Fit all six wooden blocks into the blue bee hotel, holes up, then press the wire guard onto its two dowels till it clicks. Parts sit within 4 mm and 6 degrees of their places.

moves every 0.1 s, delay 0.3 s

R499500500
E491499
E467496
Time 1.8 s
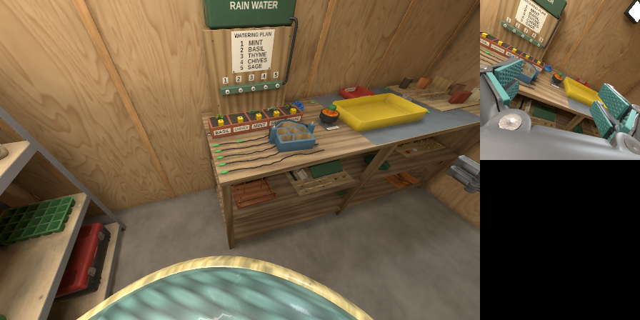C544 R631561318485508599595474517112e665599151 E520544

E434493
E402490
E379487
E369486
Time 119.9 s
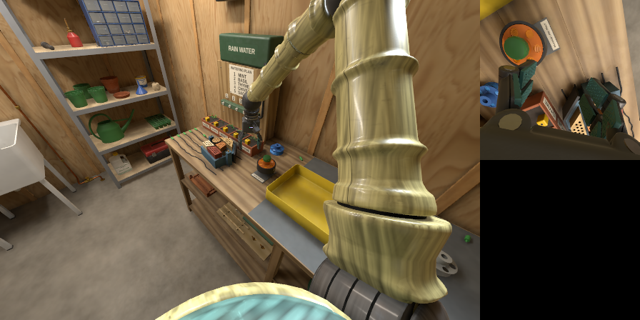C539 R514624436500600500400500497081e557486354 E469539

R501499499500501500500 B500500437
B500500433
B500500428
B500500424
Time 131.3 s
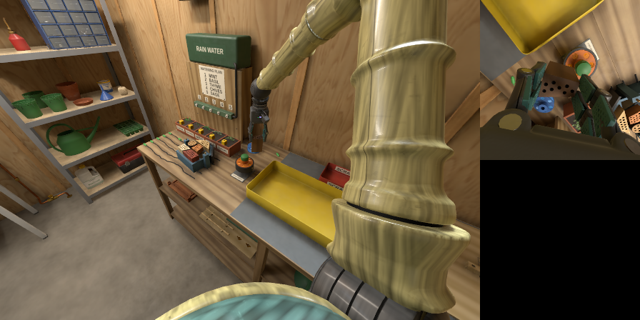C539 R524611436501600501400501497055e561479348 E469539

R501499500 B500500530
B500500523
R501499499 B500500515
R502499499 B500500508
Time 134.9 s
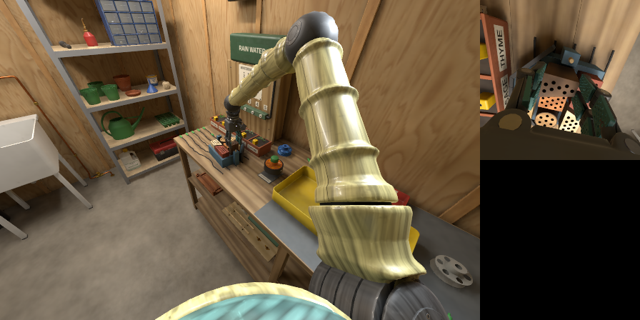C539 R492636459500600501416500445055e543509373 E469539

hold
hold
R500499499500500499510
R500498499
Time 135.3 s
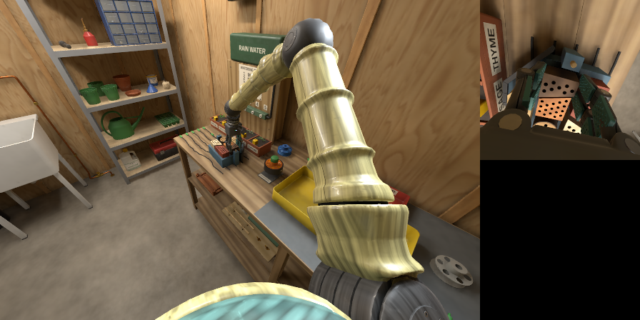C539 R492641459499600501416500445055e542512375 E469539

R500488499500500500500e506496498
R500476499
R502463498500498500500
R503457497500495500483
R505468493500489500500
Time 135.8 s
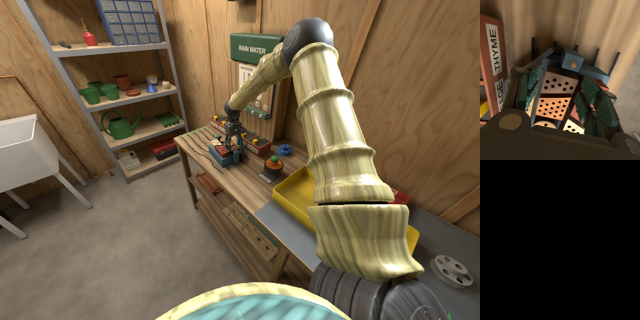C539 R492638459500600502416501445065e544509373 E469539

R509485490499484500500
R512496489499482499500
R511499490500482499500
R510499488500482500500
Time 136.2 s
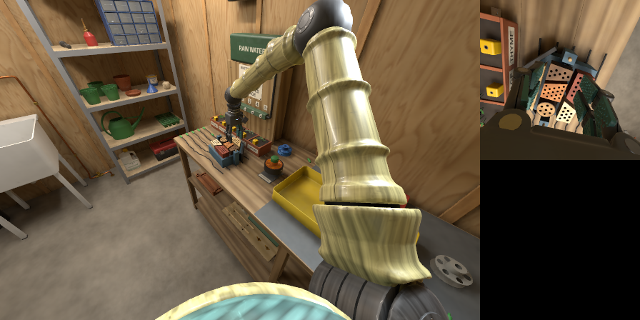C539 R494624458499600502421501438051e549503370 E469539

R510499487500482500500e524500498
R511499488500481500500
R511500489499481500500
R511501489499482500500
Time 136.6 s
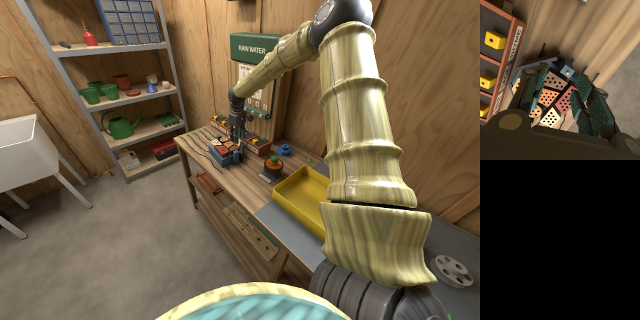C539 R500623452500600501444501417048e560501368 E469539

R510500489500482499500
R510498489500482499500
R511499488500482500500
R511500489500482500500
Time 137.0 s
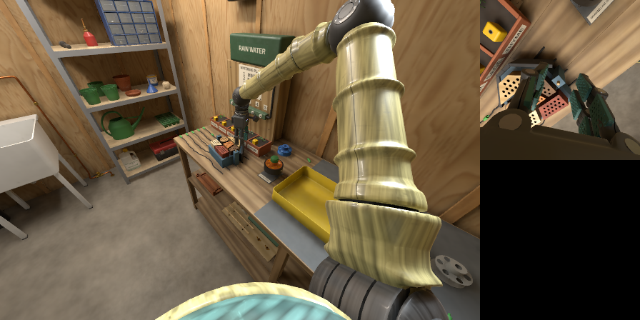C539 R505623447500600501469501405048e568501366 E469539

R511500489500482500500
R510500489499483500500e522505497
R509499490499484500500e520505497
R508499492500488500500e515503497
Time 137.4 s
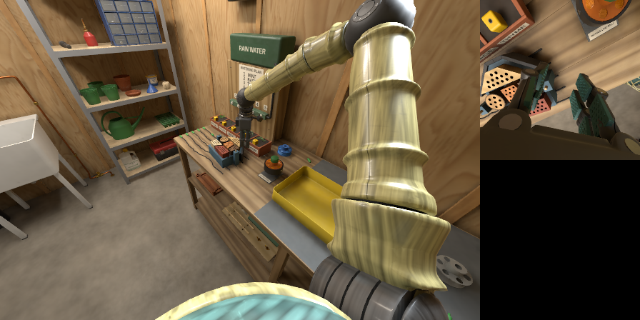C539 R509623444500600501493501400048e575502365 E469539

R505500494500492500500e510502498
R502500497500495499500e504501499
hold
R499499499500500500500
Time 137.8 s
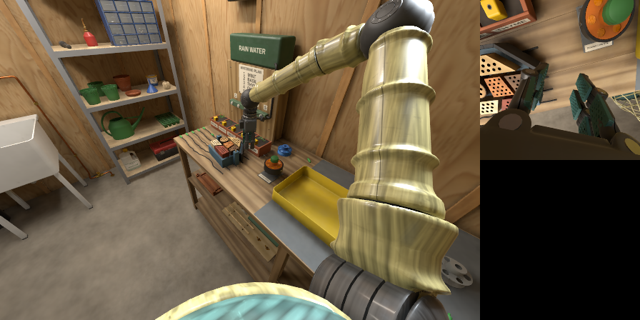C539 R513623439500600501517501402048e584503363 E469539

hold
hold
hold
hold
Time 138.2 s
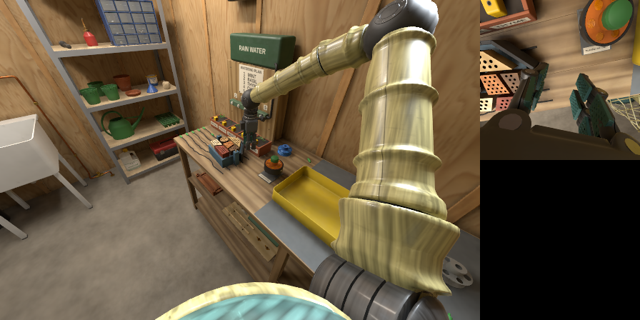C539 R514623439500600501520501402048e585503363 E469539

R498499500
hold
hold
hold
B500500499
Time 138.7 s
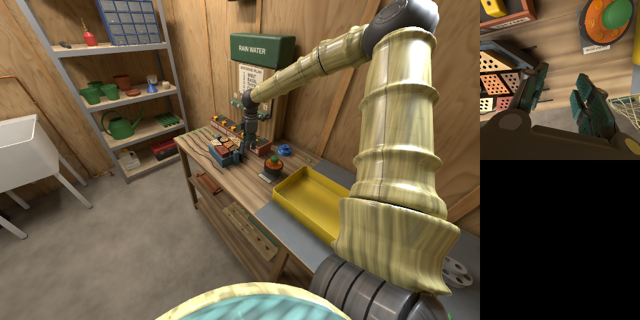C539 R513623439500600501520501402048e584503363 E469539

B500500494
B500500486
B500500478
R502500499 B500500471
B500500464
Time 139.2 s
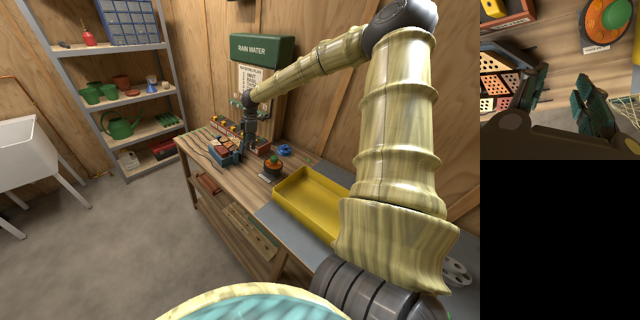C539 R513623439500600501520501402048e585503362 E469539

B500500457
R500499499 B500500451
R501499499 B500500445
B500500440
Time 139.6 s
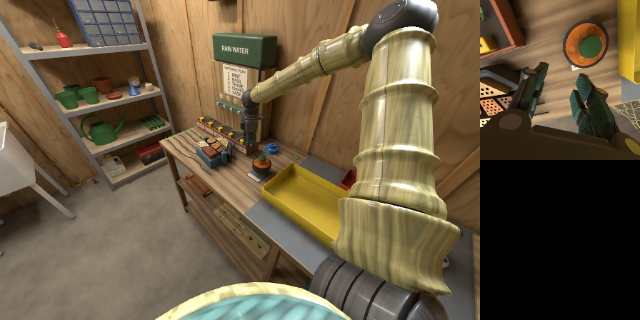C539 R514623439500600501520501402048e587503361 E469539

B500500435
R500499499 B500500430
B500500426
B500500422
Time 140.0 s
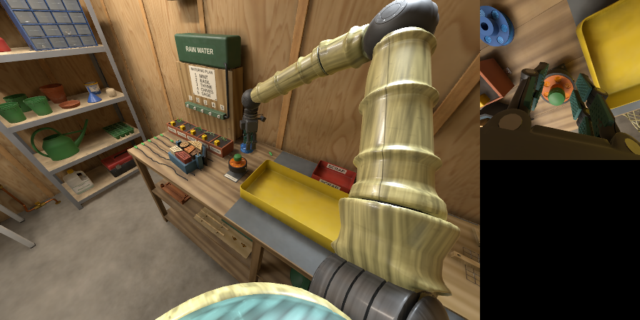C539 R514623439500600501520501402048e588503361 E469539

R500499499 B500500420
B500500418
R500499499 B500500417
B500500416
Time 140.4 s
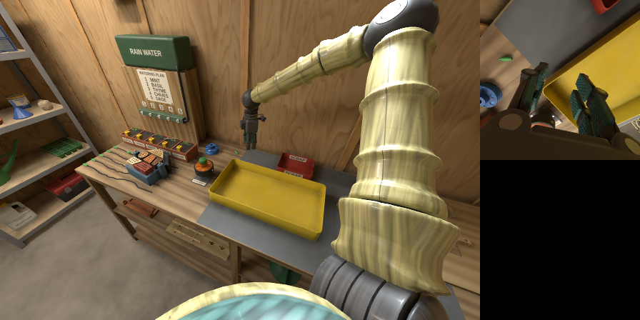C539 R514623439500600501520501402048e585503363 E469539

B500500416
B500500417
B500500419
B500500421
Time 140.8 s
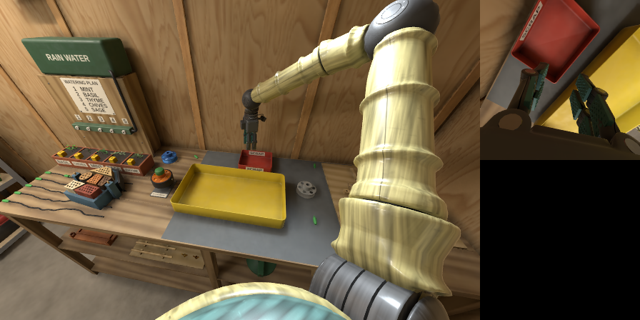C539 R514623439500600500520500402048e590503360 E469539

B500500423
B500500426
R499499499 B500500430
B500500435
